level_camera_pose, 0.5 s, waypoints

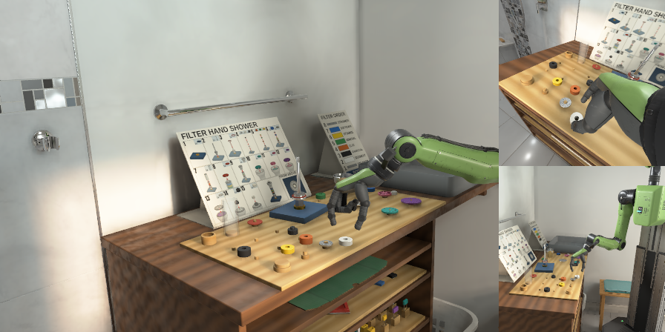R 208 363 1003, -22 93 -30, -82 0 58, 29, tips 15 17 125, 15 77 125, 6 43 74, -10 40 66. Base. Camera 427, -1 21 98, 100 6 0
R552591501478593470418500558029t500500500i500500500m500500500r500500500 B500500500

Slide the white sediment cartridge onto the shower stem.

R552600500479593469417500556029
